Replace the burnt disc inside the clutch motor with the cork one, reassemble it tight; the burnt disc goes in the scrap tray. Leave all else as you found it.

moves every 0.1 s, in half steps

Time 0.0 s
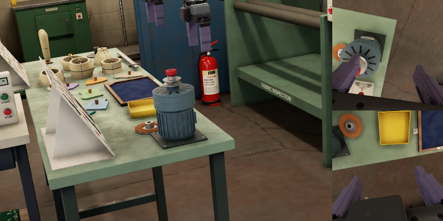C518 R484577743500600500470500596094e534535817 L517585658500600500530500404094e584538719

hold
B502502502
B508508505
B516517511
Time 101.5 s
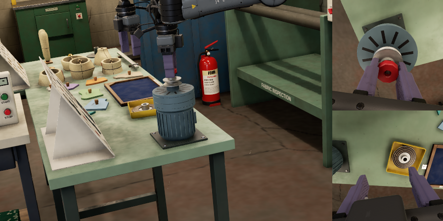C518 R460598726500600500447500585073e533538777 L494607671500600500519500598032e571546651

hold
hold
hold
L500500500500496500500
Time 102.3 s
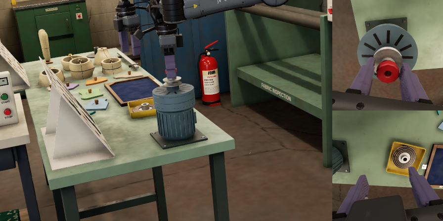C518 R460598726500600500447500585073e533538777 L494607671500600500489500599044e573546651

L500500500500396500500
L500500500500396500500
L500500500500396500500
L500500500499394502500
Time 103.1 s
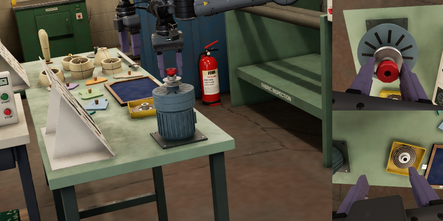C518 R460598726500600500447500585073e533538777 L494607672500600500401500483044e580545648

L501500498500394500500
L500500500500396500500
L498500499500396500500
L498500499500394500500
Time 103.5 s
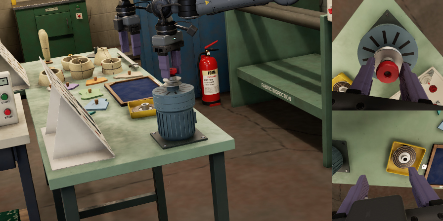C518 R460598726500600500447500585073e533538777 L494607671500600500445500416044e581545647

L500500500500394500500
L500500500500396500500
L500500500500396500500
L500500500500394500500
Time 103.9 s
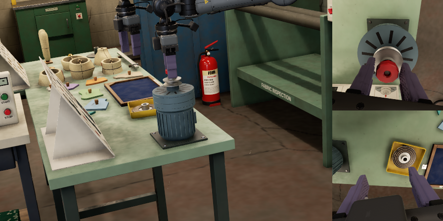C518 R460598726500600500447500585073e533538777 L494607671500600500523500403044e580545646

L500500500500394500500
L500500500501394498500
L499500502501396498500
L499500502500396500500
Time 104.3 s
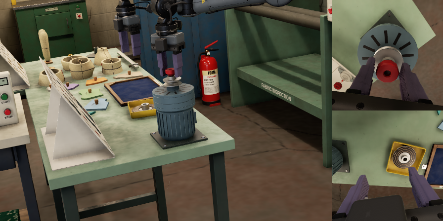C518 R460598726500600500447500585073e533538777 L494607672500600501587500451044e576546647

L501500498500394500500
L500500500500394500500
L499500502500396500500
L500500500499396497500e480500501
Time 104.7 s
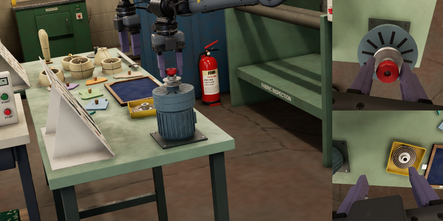C518 R460598726499600500447500585073e533538777 L494607672499600501595501530044e572546649

L501500498499394497500e489500496
L501500498500394500500e497500497
L501500503500394500500e500502500
L499500502500402500500e500500500
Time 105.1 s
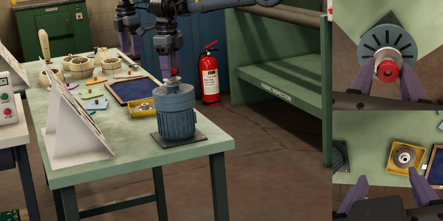C518 R461598726500600500447500585073e533538777 L494607672500600500543500590044e571546649

L499500497500440500500
hold
L501500503500498500500
L499500502500500500460
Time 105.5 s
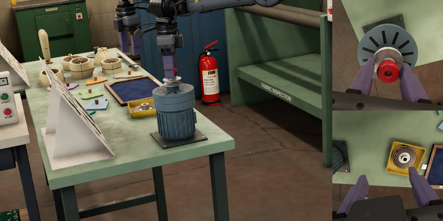C518 R460598726500600500447500585073e533538777 L494607672500600500518500598044e571546649

L500500500500500500460
L500500500500500500460
L500500500
hold
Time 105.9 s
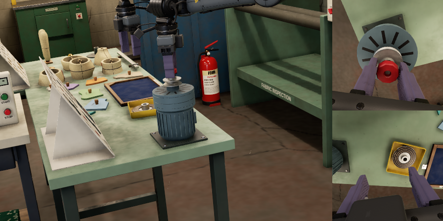C518 R460598726500600500447500585073e533538777 L494607672500600500517500598033e571546649

L500500500500502500467
L500500500500504500500
L500500500500516500500
L500500500500534500500
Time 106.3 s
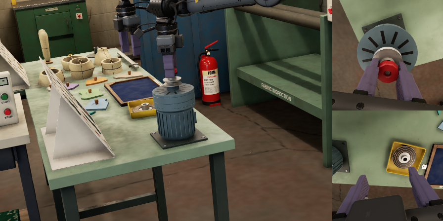C518 R460598726500600500447500585073e533538777 L494607672500600500523500597032e571546649

L500500500500564500500
L500500500500592500500
L500500500500604500500
L500500500500606500500
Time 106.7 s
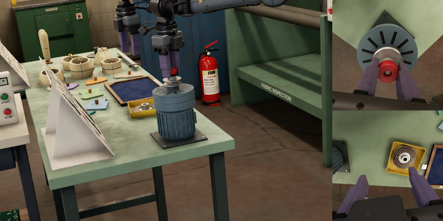C518 R461598725500600500447500585073e533538777 L494607671500600500576500565032e575546647

L500500500500606500500
L500500500500606500500
L500500500500606500500
L500500500500606500500
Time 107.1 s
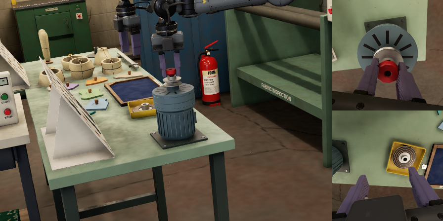C518 R460598725500600500447500585073e533538777 L494608671500600500599500488032e579545646

L500500500500606500500
L500500500499604502500
L500500500500604500500
L500500500500606500500
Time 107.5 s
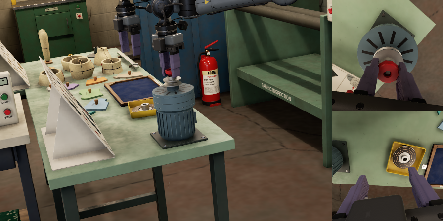C518 R460598726500600500447500585073e533538777 L494608671500600500559500420032e580545647

L500500500501606503500
L500500500500606500500
L500500500500606500500
L500500500502604501500
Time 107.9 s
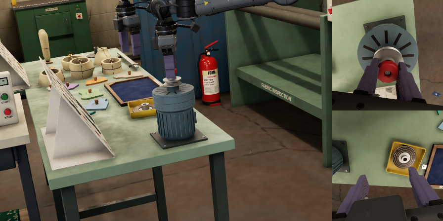C518 R460598726500600500447500585073e533538777 L494608671500600500481500402032e581545648

L500500500500606500500
L500500500500606500500
L500500500502604501500
L500500500502606501500
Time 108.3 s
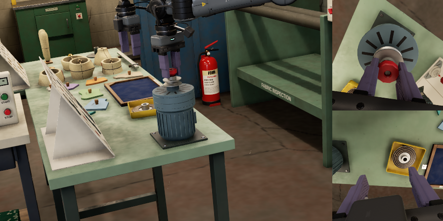C518 R460598726499600500447500585073e533538777 L494608672500600500416500446032e579545649

L500500500500606500500
L500500500500606500500
L500500500502606501500
L500500500500606500500
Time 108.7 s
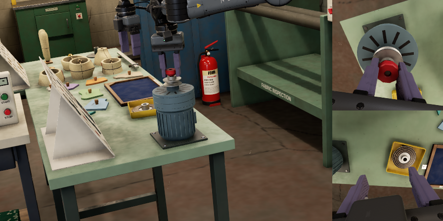C518 R460598726499600500447500585073e533538777 L494608672500600500403500525032e575546650

L500500500500606500500
L500500500502604501500e484500503
L500500500500604500500e496500499
L500500500500606500500e500500500
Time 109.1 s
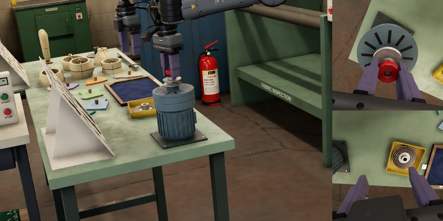C518 R461598726500600500447500585073e533538777 L494608671500600500452500588032e571545650

L500500500502606501500e502502501
L500500500500598500500e502502501
L500500500500560500500
L500500500502520501500
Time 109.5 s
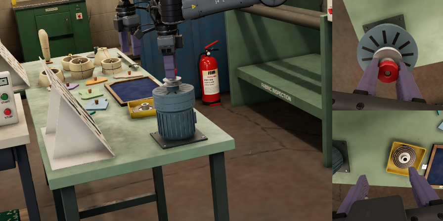C518 R460598726500600500447500585073e533538777 L494608671500600500516500599032e571546650

hold
hold
L500500500500500500512
hold
hold
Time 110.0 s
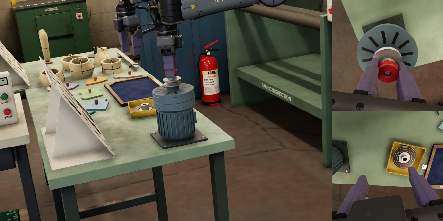C518 R460598726500600500447500585073e533538777 L494608671500600500518500598035e571546650

hold
hold
hold
L500500500500492500500
L500500500500476500500
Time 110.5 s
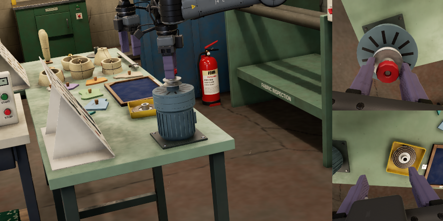C518 R460598726500600500447500585073e533538777 L494608671500600500515500599044e571546650

L500500500500450500500
L500500500500420500500
L500500500500400500500
L500500500500396500500
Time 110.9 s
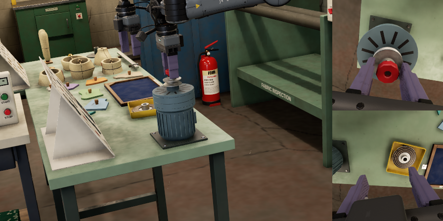C518 R460598726500600500447500585073e533538777 L494608671500600500460500592044e575546650

L500500500500396500500
L500498500500396500500
L500498500500394500500
L500500500500394500500
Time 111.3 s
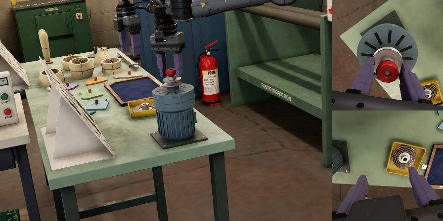C518 R460598726500600500447500585073e533538777 L494608672501600500406500534044e579545649

L500500500499394502500
L500500500500396500500
L500500500500396500500
L500500500500394500500
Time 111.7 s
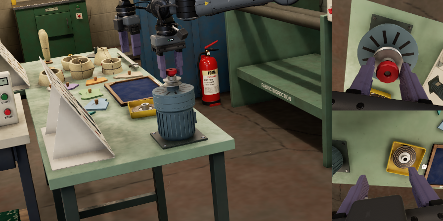C518 R460598726500600500447500585073e533538777 L494608672500600500411500454044e581545648

L500500500500394500500
L500500500500396500500
L498500499500396500500
L498500499500394500500
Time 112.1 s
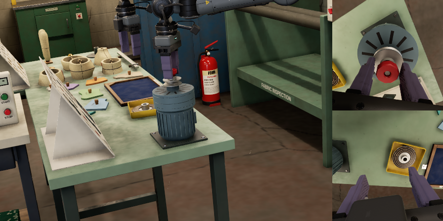C518 R460598726500600500447500585073e533538777 L494608671500600500473500404044e581545647

L500500500501394498500
L502500501501396498500
L500500500500396500500
L500500500498394499500
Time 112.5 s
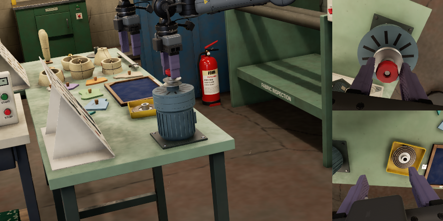C518 R460598726500600500447500585073e533538777 L494608671500600501552501414044e579545647

L500500500500394500500
L499500502500396500500e474502507
L500500500501396498500
L498500499500394500500
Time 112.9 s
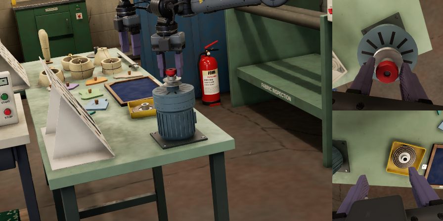C518 R460598726499600500447500585073e533538777 L494608671500600501598500479044e574546648

L500500500498396499500
L500500500499396497500e484500503
L498500499501394498500e497500503
L502500501500394500500e502500501
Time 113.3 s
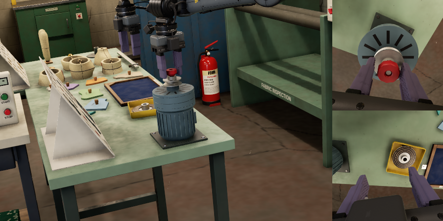C518 R460598725500600500447500585073e533538777 L494608671500600500582500558044e571545649

L502500501500396500500e503502499
L500500500500394500500e500500500
L500500500500418500500
L500500500500462500500
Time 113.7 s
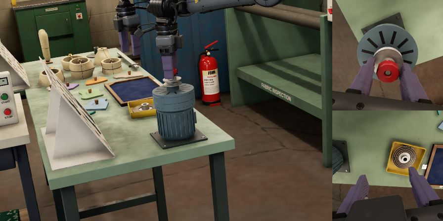C518 R460598725500600500447500585073e533538777 L494608671500600500522500598044e571546650

hold
hold
L500500500500502500460
L500500500500502500460
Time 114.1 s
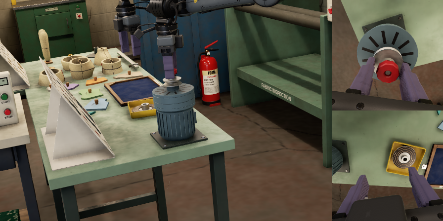C518 R460598726500600500447500585073e533538777 L494608671500600500518500598044e570546650

L500500500500500500460
L500500500500500500460
hold
hold
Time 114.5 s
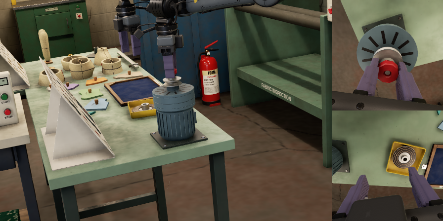C518 R460598726500600500447500585073e533538777 L494608672500600500518500598032e570545650

L500500500500508500500
L500500500500522500500
L500502500500550500500
L500502500500582500500
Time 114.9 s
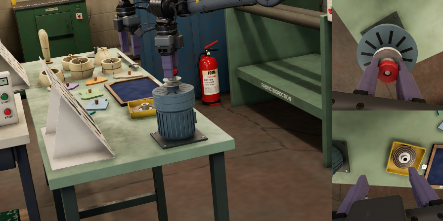C518 R461598725500600500447500585073e533538777 L494608672500600500545500589032e572546649

L500502500500600500500
L500502500500606500500
L500502500500608500500
L500502500499608502500
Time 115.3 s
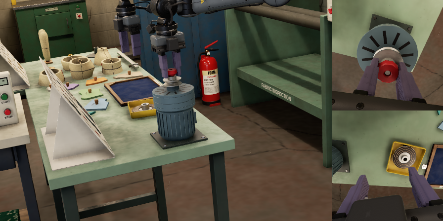C518 R460598725500600500447500585073e533538777 L494608671500600500596500529032e576545647

L500502500499608502500
L500502500500606500500
L500502500500606500500
L500502500499608502500
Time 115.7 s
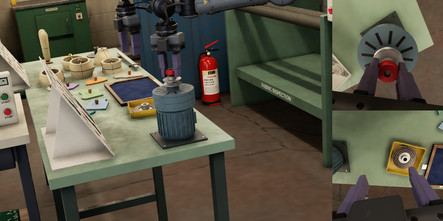C518 R460598725500600500447500585073e533538777 L494608671500600500587500450032e579545647

L500502500499608502500
L500502500500606500500
L500502500500606500500
L500502500501606503500
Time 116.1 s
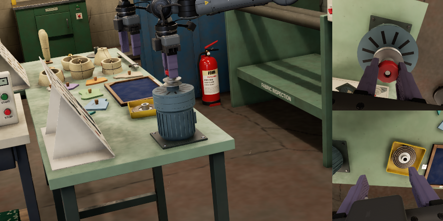C518 R460598726500600500447500585073e533538777 L494608671500600500522500402032e581545647

L500502500502606501500
L500502500502606501500
L500502500502606501500
L500502500502606501500
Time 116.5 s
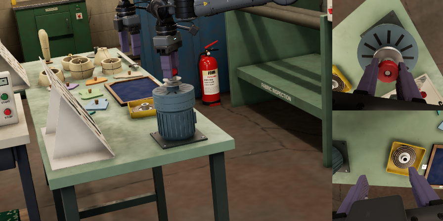C518 R460598726500600500447500585073e533538777 L494608672500600500443500418032e580545648

L500502500502606501500
L500502500500606500500
L500502500500606500500
L500502500502604501500e476502508
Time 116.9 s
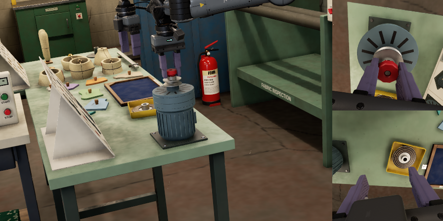C518 R460598725500600500447500585073e533538777 L494608672500600500401500485032e577545649

L500502500500606500500
L500502500500606500500
L500502500500606500500
L500502500500606500500e487500500
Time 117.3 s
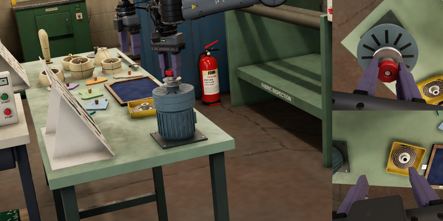C518 R460598726499600500447500585073e533538777 L494608672500600500422500563032e571546650

L500502500500598500500e499500497
L500502500500582500500
L500502500500564500500e501500498
L500502500500550500500
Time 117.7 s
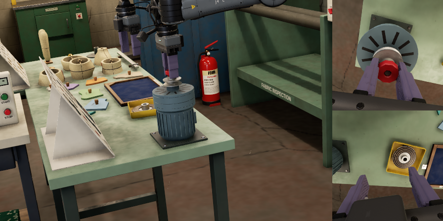C518 R461598726500600500447500585073e533538777 L494608671500600500469500595032e571546650

L500502500500540500500
L500502500500532500500e504500495
L500502500500524500500
hold
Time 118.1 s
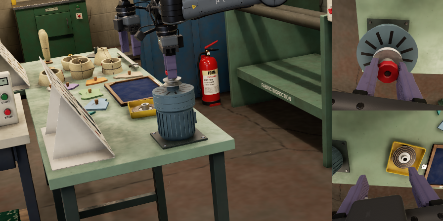C518 R460598726500600500447500585073e533538777 L494608671500600500486500599033e572546650

hold
L500502500500506500527
hold
hold
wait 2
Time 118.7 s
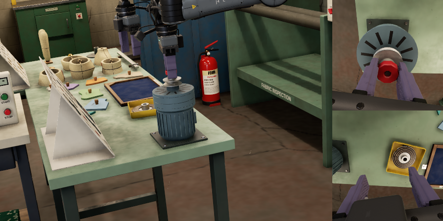C518 R460598726500600500447500585073e533538777 L494608671500600500487500599040e571546650

L500500500
hold
hold
L500496500500500500534
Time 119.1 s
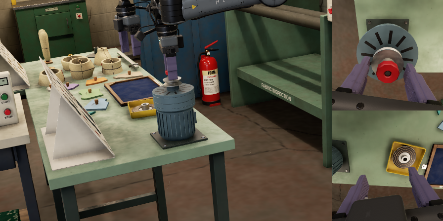C518 R460598726500600500447500585073e533538777 L494608671500600500489500599060e571546650

L497476501
L500456500
L505448493e528492573
L511448481
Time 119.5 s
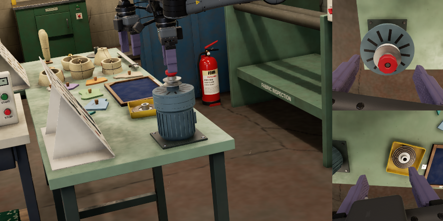C518 R460598726500600500447500585073e533538777 L494600671500600500489500599094e575545662

L522460465e533490544
L528474453e535490526
L540484434
L547490421
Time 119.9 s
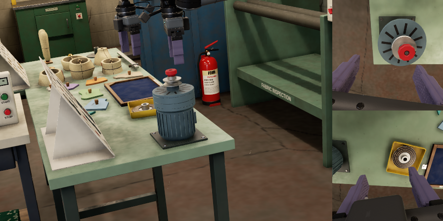C518 R460598726500600500447500585073e533538777 L501593661500600500489500599094e582542671

L547494419
L546496423e528492517
L536496439e525494507
L525496456e516496504
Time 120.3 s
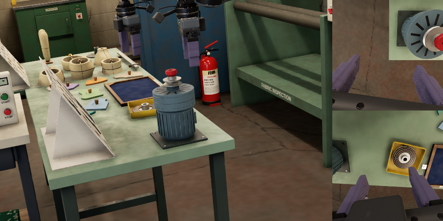C518 R461598725500600500447500585073e533538777 L511592644500600500489500599094e587540676

L512498479e509498499
hold
L500500500
hold
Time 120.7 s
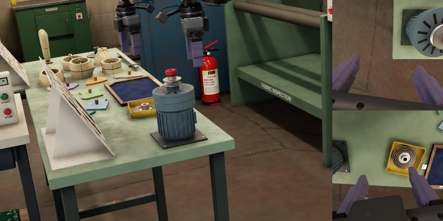C518 R460598726500600500447500585073e533538777 L513592642500600500489500599094e588540676

hold
hold
hold
hold
